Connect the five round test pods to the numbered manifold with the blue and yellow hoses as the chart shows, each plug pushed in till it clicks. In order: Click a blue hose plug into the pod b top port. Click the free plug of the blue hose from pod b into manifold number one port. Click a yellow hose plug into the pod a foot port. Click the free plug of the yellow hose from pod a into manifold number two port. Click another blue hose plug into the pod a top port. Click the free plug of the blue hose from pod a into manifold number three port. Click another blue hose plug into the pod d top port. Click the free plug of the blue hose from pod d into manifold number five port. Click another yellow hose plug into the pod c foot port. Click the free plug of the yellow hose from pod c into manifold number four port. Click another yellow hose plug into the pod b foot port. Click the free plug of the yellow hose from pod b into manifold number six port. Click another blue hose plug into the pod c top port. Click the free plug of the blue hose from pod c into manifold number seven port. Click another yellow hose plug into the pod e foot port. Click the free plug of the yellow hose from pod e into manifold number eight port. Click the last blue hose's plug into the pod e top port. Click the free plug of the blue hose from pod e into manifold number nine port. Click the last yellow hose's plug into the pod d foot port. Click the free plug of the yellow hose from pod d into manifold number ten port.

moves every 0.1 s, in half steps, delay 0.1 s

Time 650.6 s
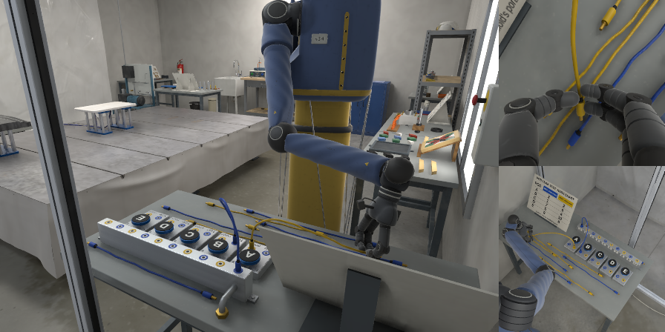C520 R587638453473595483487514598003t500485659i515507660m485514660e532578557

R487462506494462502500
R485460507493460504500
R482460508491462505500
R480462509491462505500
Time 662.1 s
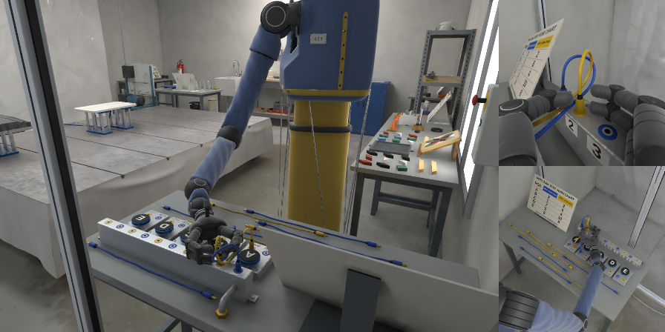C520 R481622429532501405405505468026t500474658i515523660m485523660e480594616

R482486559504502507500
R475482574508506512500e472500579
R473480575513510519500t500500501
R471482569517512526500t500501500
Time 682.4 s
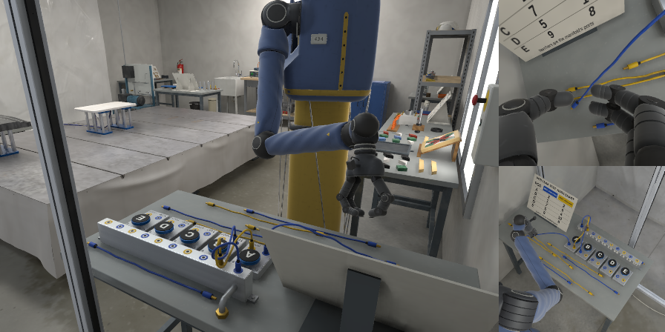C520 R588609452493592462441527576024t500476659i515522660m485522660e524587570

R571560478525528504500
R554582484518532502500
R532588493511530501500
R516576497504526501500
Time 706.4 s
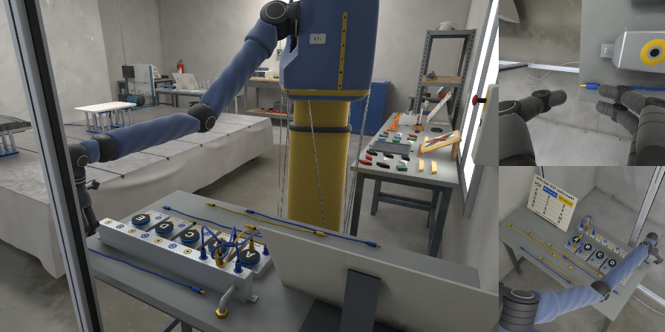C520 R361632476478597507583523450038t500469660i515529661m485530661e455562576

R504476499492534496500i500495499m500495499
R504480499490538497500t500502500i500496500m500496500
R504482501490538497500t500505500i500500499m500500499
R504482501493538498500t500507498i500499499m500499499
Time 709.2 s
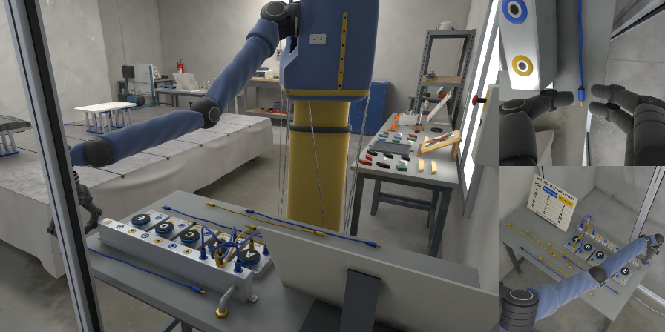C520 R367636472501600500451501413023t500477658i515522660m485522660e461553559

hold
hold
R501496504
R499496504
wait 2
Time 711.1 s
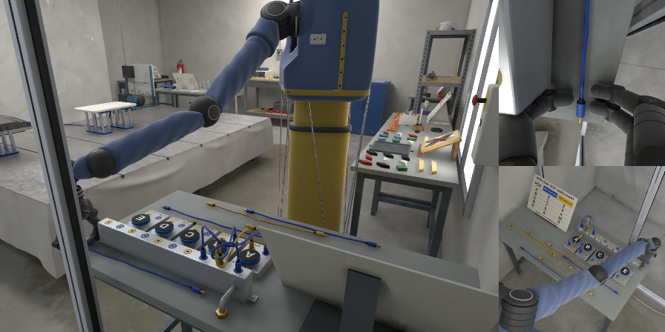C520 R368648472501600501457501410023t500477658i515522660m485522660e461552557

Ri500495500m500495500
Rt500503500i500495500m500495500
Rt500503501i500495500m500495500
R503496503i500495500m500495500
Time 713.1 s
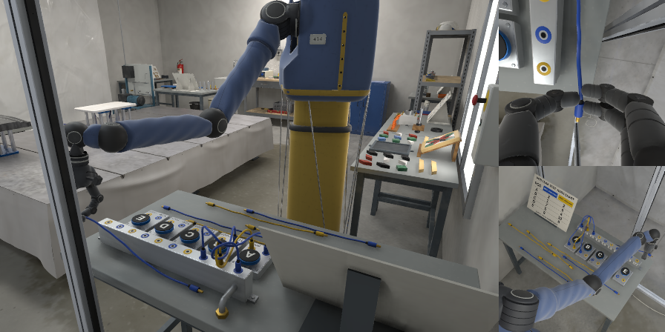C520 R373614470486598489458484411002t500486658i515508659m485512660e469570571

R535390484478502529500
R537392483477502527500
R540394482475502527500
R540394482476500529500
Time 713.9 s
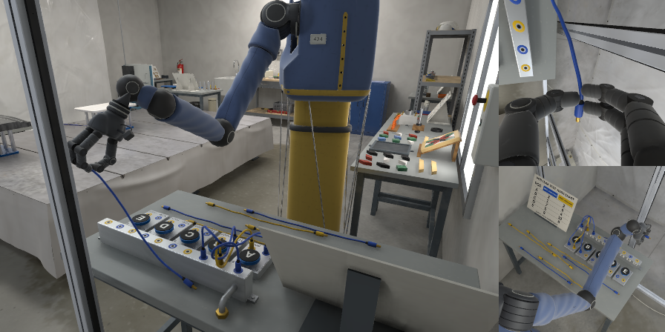C520 R388571461450577459471441424002t500486658i515508659m485512660e472580587

R542396481474500528500
R543394483474500528500
R543394483474500528500
R540392482474500528500e500500500
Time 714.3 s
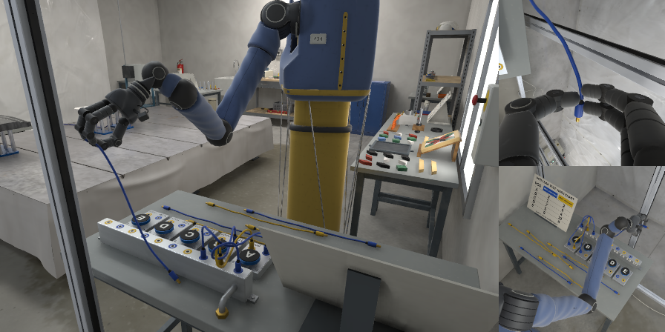C520 R397550457437557447484424437002t500486658i515508659m485512660e467580592

R541394484473500526500
R542392486472500524500
R541392490472500524500
R539392497472498524500
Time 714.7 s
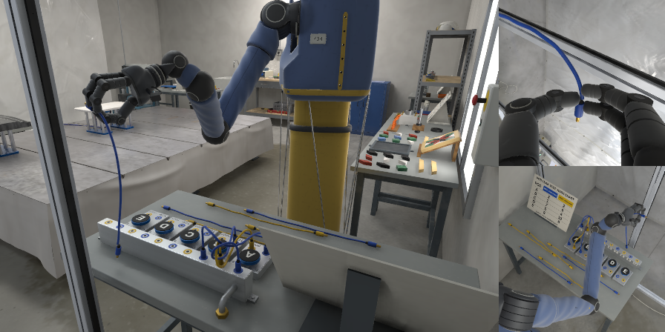C520 R404528453429534438499412453002t500486658i515508659m485513660e467579590

R539396510472498524500
R550414534474498522500
R561436555475496519500
R572466575475496519500
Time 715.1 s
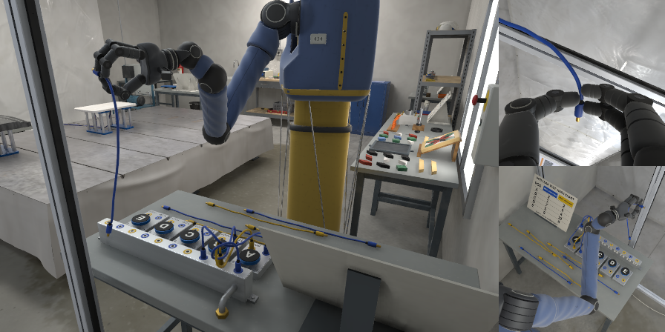C520 R413508457427511433513406470002t500486658i515508659m485513660e468581595

R573492585474496517500
R573514589475496515500e512542623
R570524588477496514500e508536628
R569532586479494512500e510530630
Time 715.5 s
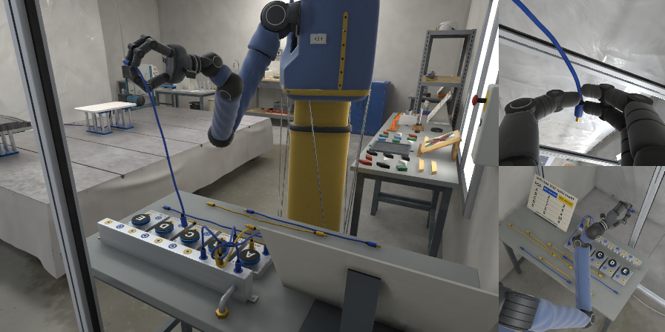C520 R428507474429492430524404487002t500486658i515508659m485513661e471590618

R573534583480494511500e515524626
R576534580482494508500
R579534577483492506500
R583536571482492504500
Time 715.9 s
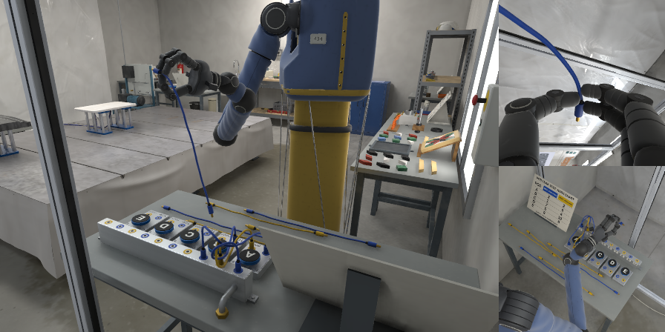C520 R443514491433479429530404501002t500486658i515508659m485513661e477595642

R590536565484490501500
R596534552485490501500e538510580
R603534541487488498500e541510566
R607534523489488498500e551514546
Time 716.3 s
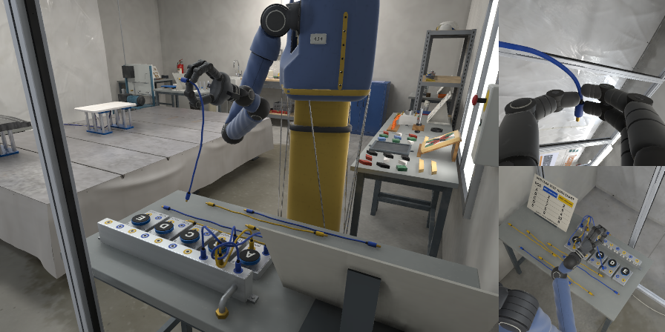C520 R461521504439471426529405513002t500486658i515508659m485513661e486598659

R608530508488488496500e556514529
R613528496489488493500e557516512
R613528489489486493500e555514507
R612526483491484492500e555514500
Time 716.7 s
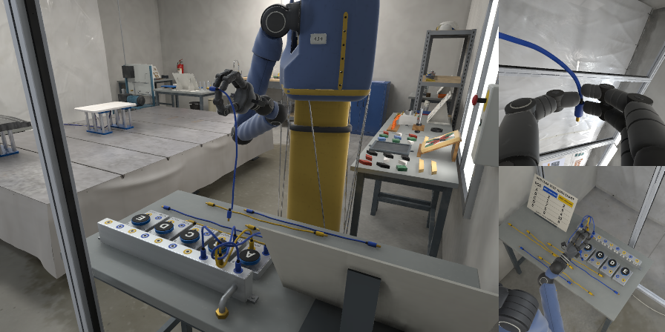C520 R483527505444468424523405522002t500486658i515508659m485513661e499602662

R609524478491484492500e551512495
R604522475493484492500e545512491
R595520476493486492500e540510488
R578514480496488493500
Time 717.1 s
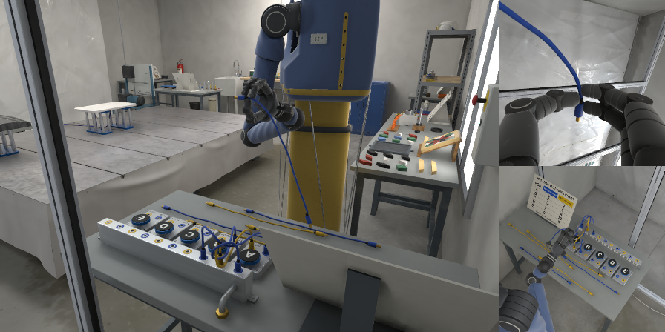C520 R505532500450467420515406530002t500486658i515508659m485513661e511604660

R560510484496490495500
R540506488497492497500
R527506493497494497500
R511516501
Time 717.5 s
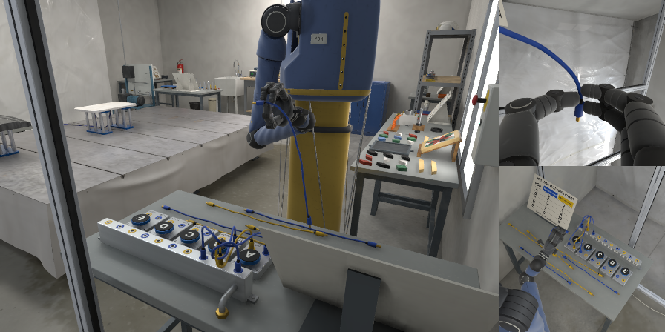C520 R516535497453466418509406533002t500486658i515507659m485513661e515605658

R497532505
R480556511499498498500
R467576515498498494500
R454584520495496485500e465486548
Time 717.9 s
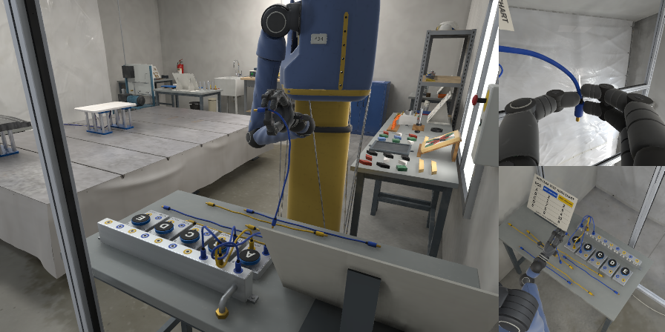C520 R514544498454467418507406534002t500486658i515507659m485513661e511604665

R448584520493494473500e473486545
R441580520493494468500e479486543
R438576521493496467500e481486542
R432574523493496467500
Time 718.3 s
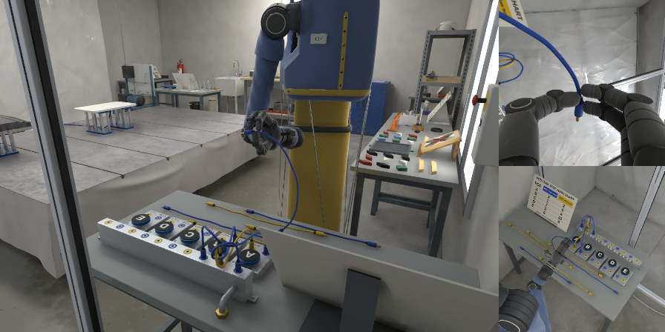C520 R502562502451471417488408538002t500486658i515507659m485513661e506601674

R430572524492496465500
R430572524494496464500
R434572524494496464500
R437568526494496464500
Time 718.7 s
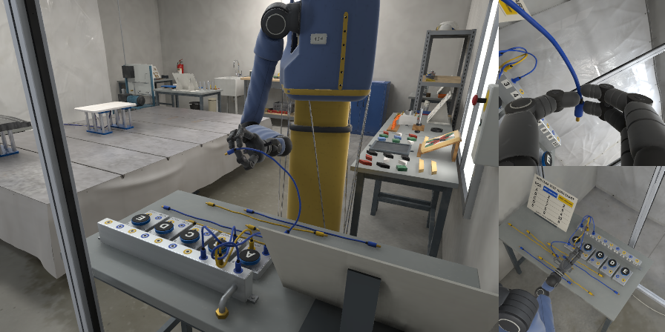C520 R487578506448480417465417542002t500486658i515507659m485512661e501597683

R439568527494496464500e474482536
R442566528493496462500e472480535
R448560526493496467500
R468536517495498479500
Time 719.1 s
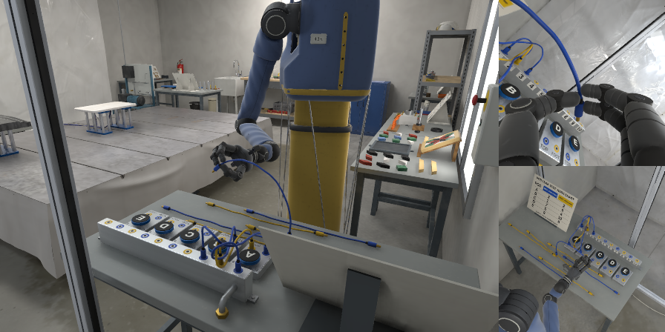C520 R474593511447490416443431545002t500486658i515508660m485512661e496594690

R490512508499500492500
hold
hold
hold
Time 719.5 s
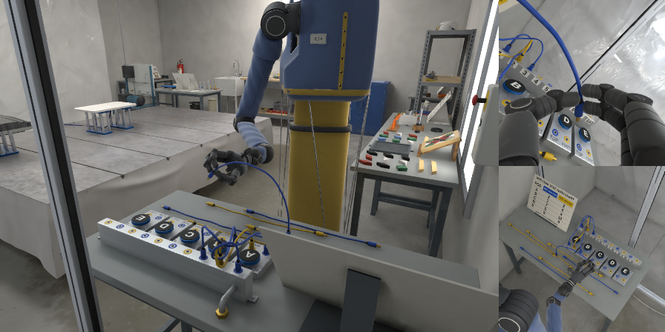C520 R471596512447492416438435545002t500486658i515508660m485512661e496593691

hold
R503498501
R502500499
hold
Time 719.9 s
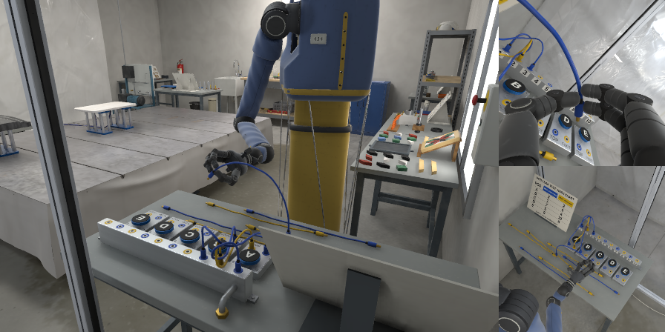C520 R471596512447492416438435545002t500486658i515508660m485512661e496593691

hold
hold
R483522512497498484500
R463548521492496471500
R450558521490494465500
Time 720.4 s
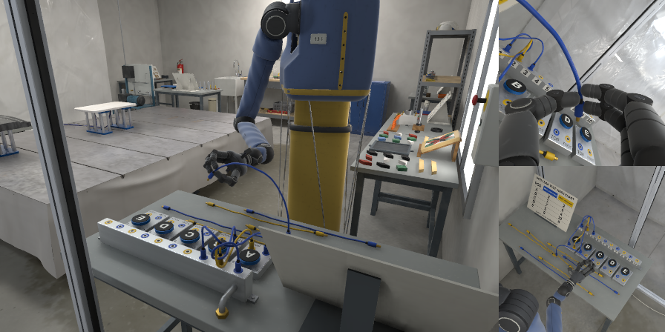C520 R469600513447495415434440545002t500486658i515507660m485512661e495592693

R448556514490492465500
R448554501490492465500e459482510
R452552489490494463500e461488496
R454544476490494463500e465494484
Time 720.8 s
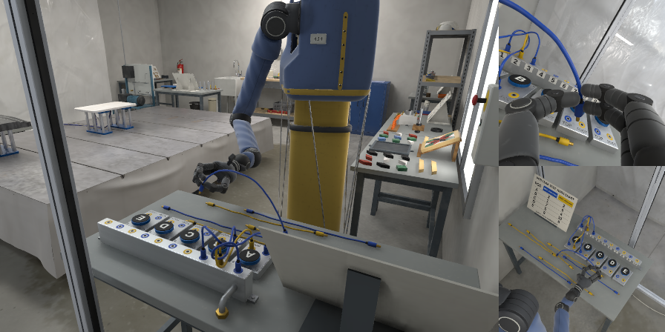C520 R457612514451501413419463545002t500486658i515508660m485512661e488589695

R457540466492494465500
R456536458492492465500
R461530454492492465500
R464524449495494472500
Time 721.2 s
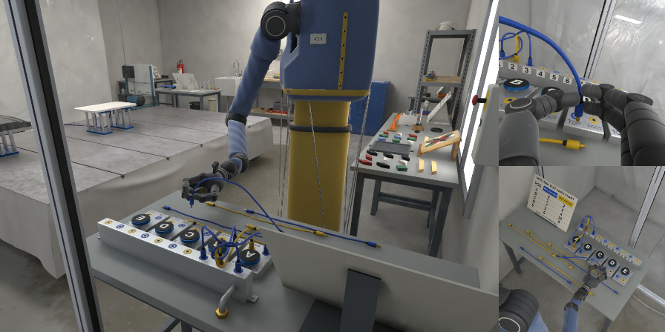C520 R448621507456507410410488543002t500486658i515507660m485512661e483589689

R470520449497496480500
R478512459499498490500e481504462
R487506475
R497500491
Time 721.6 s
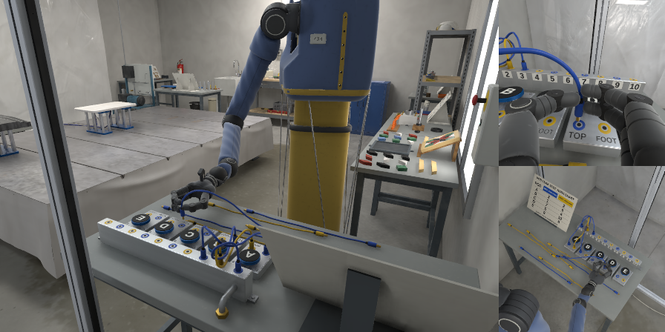C520 R442626497459510409409500541002t500486658i515507659m485512661e480591681

hold
hold
hold
R505504509504498505500
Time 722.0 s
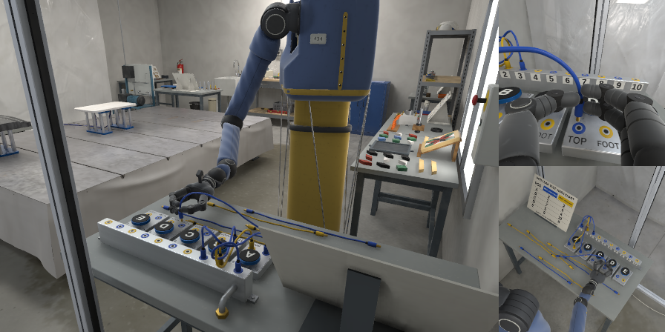C520 R442626496459510409409500541002t500486658i515507659m485512661e480591681

R509512514508498510500
R506512511506500511500
R503508501
R501504496
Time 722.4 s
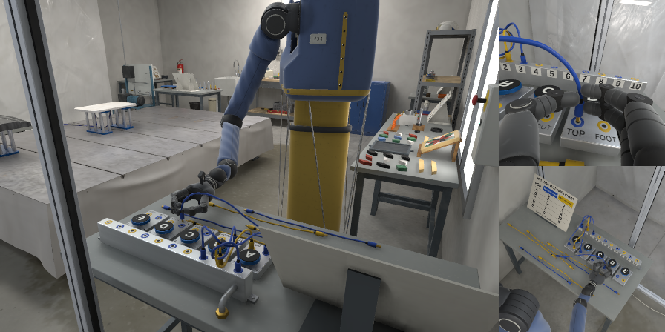C520 R442628498459511409409493540002t500486658i515507659m485512661e480590681

R501504496
R501504496
R501506497
R502506499
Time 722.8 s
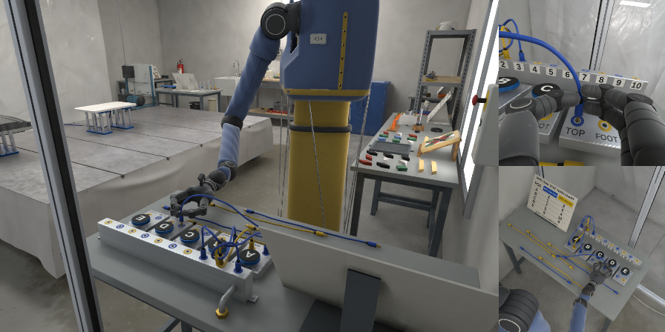C520 R442630497459511409409493540002t500486658i515507659m485512661e480591680

R503506501
hold
hold
hold
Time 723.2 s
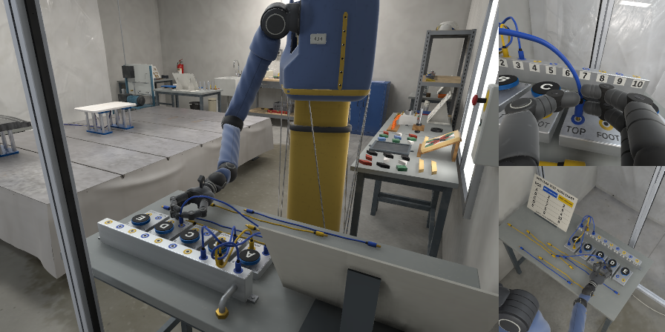C520 R442631496459511409409493540002t500486658i515507659m485513661e480591680

R501504504
R502510506
R503514503
R502514499
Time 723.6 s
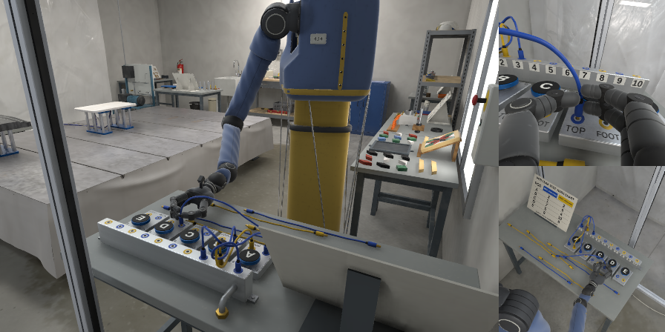C520 R442632497459511409409494540002t500486658i515507659m485512661e481592680

R503514501
R504518507
R504520507
R501524502
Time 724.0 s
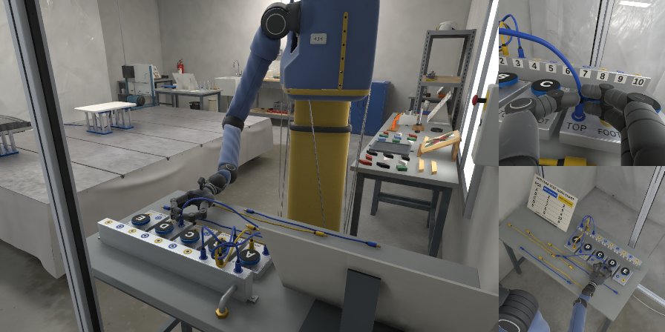C520 R442634497459511409409494541002t500486658i515507659m485513661e481592679

hold
hold
R503506501e490496501
R503498503e489494504
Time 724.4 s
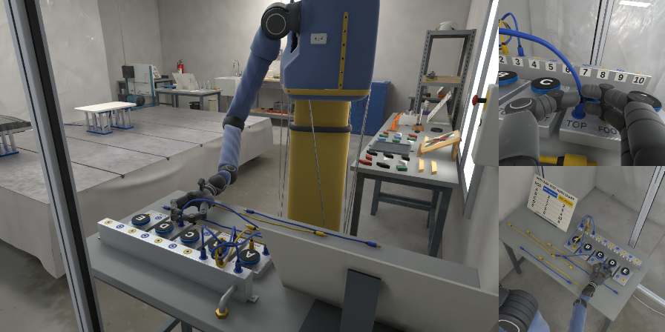C520 R442634497459511409409494541002t500486658i515507659m485512660e481592679

R503496501e493496504
R503494501e499498503
R503498501
R503500501
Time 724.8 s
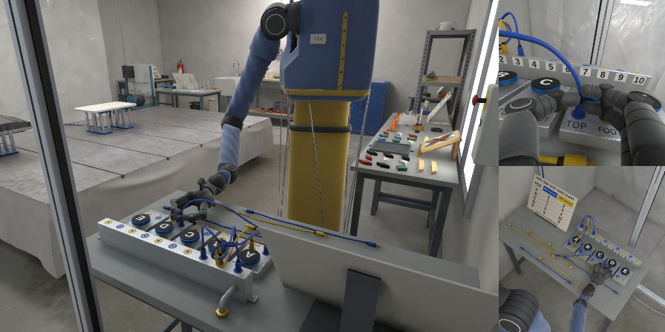C520 R442634497459511409409494540002t500486658i515507659m485512661e480591679

hold
hold
Rt500507496i500497498m500492496
R501500504t500500498i500504499m500499498
Rt500493500i500512501m500507499
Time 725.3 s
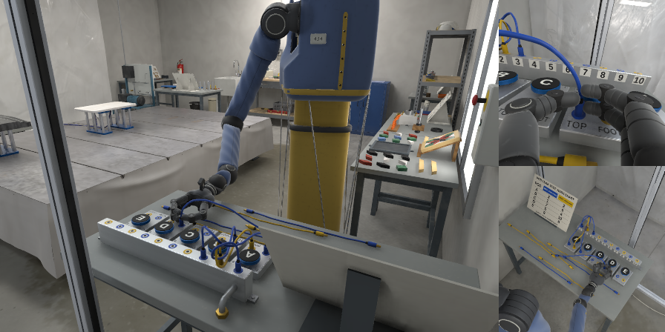C520 R442634497459511409409494540002t500486658i515508659m485513661e480591679

Rt500491501i500514501m500510500
Rt500491501i500512501m500510500
R503496501i500506500m500506500
Rt500498500i500502500m500502500
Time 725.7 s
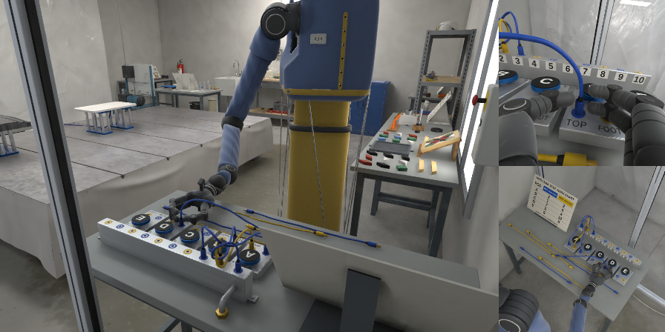C520 R442635497459511409409493540023t500476659i515522660m485522660e480591679

hold
Rt500501500
R503496503
hold
R504498505
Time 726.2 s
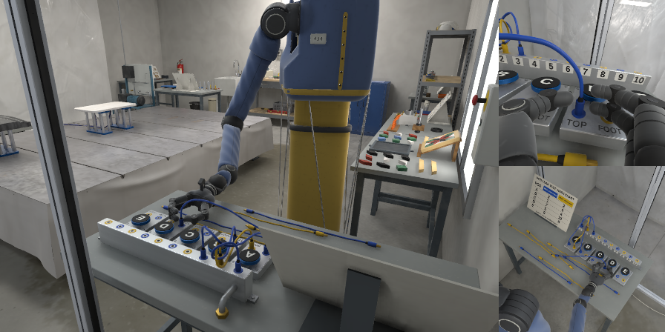C520 R442634497459511409409493540024t500476659i515523660m485523660e480591679

R507494515
R515490526
R531480540503500497500
R552468552508502493500
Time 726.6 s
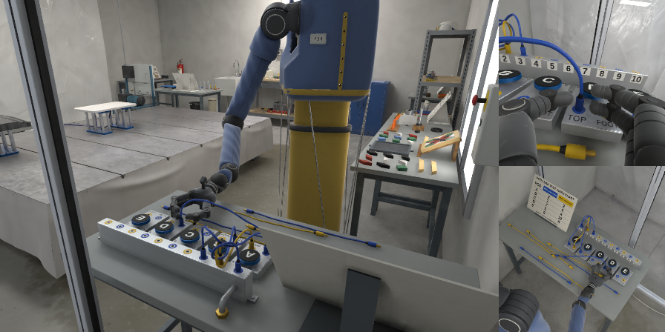C520 R445633502459512410409494540024t500476659i515523660m485523660e481590685

R571454548516504486500
R584446530523506480500e519494536
R592440509525506475500e524506509
R597438493525508473500e538522483
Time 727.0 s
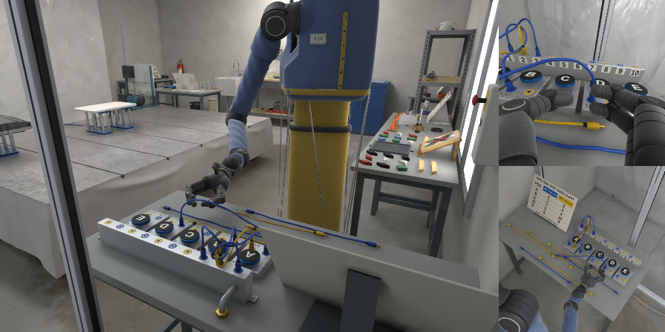C520 R461623509459530414410500543024t500476659i515523660m485523660e486589693

R595442476521508470500e549534458
R592446460518508466500e552540434
R589452451516506465500e553542419
R586452448515508463500e555542407
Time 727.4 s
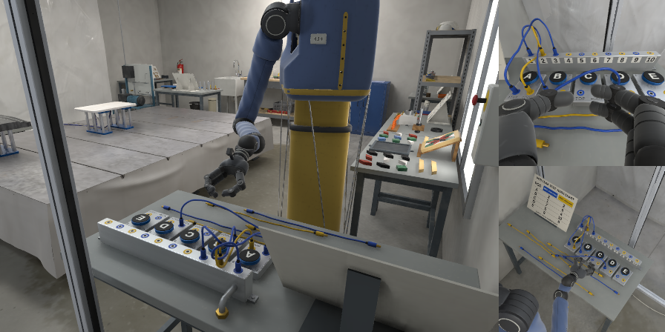C520 R480613503464550422414514549024t500476659i515523660m485523660e498597681

R579458452515510463500e555538401
R576460455515510463500e556532397
R575468460516512467500e546526392
R574472464516514467500e507516379
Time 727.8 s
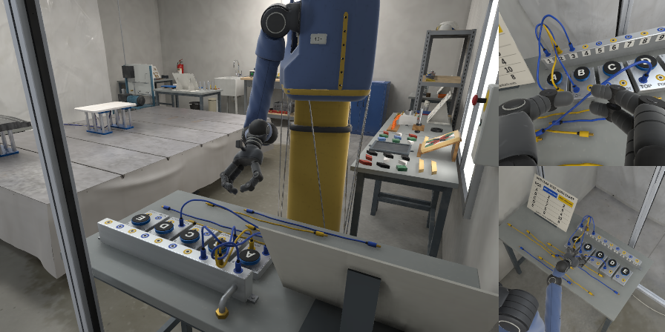C520 R496606494473566430423529557024t500476659i515523660m485523660e510604660

R570480470516514471500e447498374
R557488476514512478500e386478376
R547494482513512483500
R540498486512512485500
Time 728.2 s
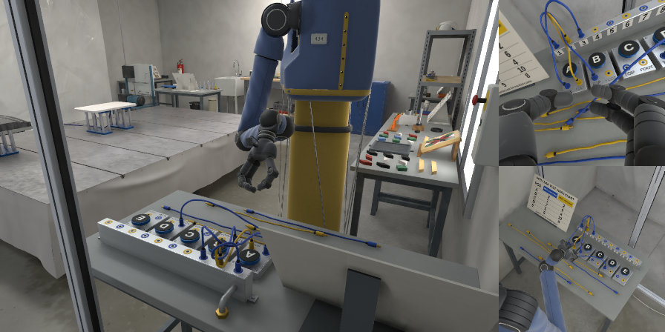C520 R508605489479576438435536567024t500476659i515523660m485523660e490600635

R538500487514512485500e351426384
R542502488516514484500e394434399
R542502488516516486500e451458424
R551506487516520484500
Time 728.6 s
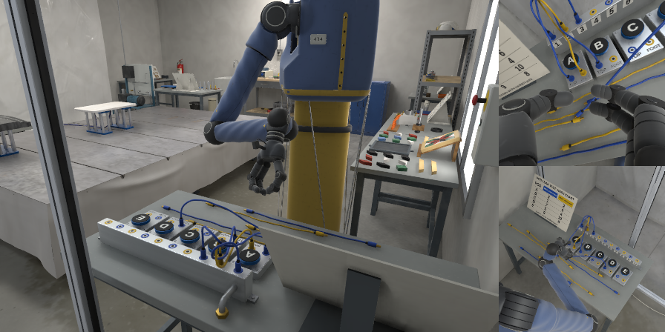C520 R516607487480583447446535576024t500476659i515523660m485523660e462584613

R555518488520524483500
R551532487520528483500
R540542488520532485500
R532546493520534489500
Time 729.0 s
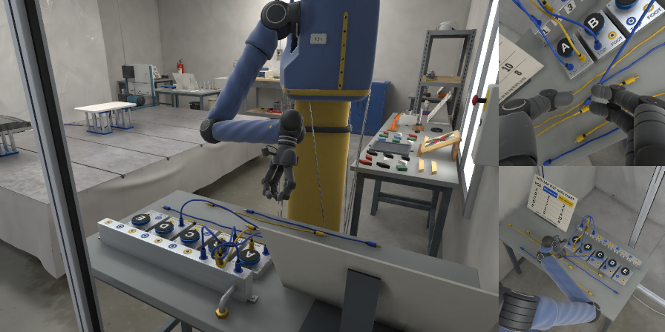C520 R525614485480591463467529590024t500476659i515523660m485523660e465581598

R521544495516534492500
R516546497515534493500
R512546498515536495500
R511546496514536497500
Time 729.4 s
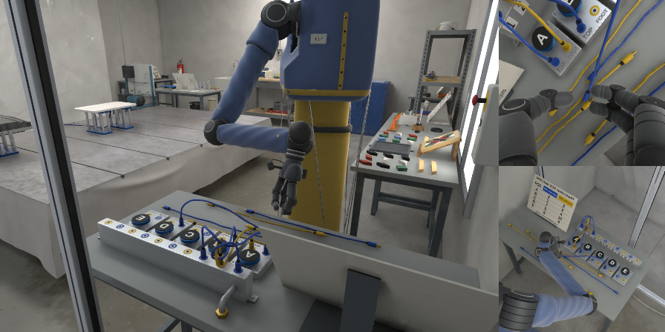C520 R528624484477595479492520598024t500476659i515523660m485523660e470580589

R507546496512536498500
R506542500508526499500
R504532501504512501500
R501518502
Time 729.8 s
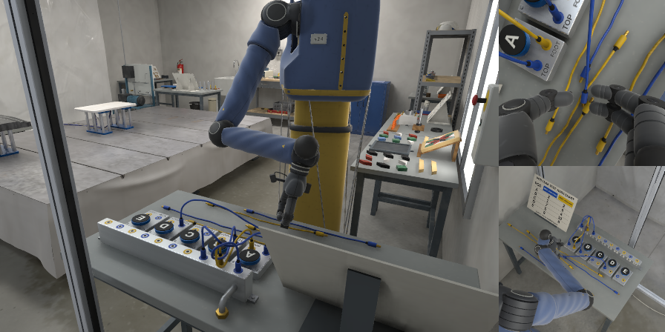C520 R529633483474596489510514599024t500476659i515523660m485523660e475581585

hold
R503498503498500501500
hold
R503498501
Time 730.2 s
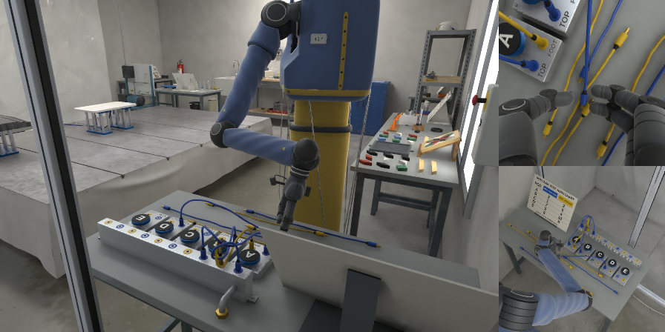C520 R529635484474596489511514598024t500476659i515523660m485523660e476581586

R500504500503500495500
R501516502504502488500
R501526504508504485500
R501528504507506483500
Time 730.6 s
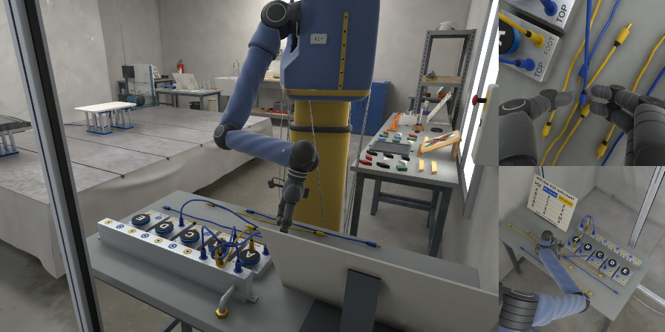C520 R529638484481598493513510599024t500476659i515523660m485523660e482586590

R499530503504504488500
R499534503503502495500
R498530501e538520519
R501522502e534520520
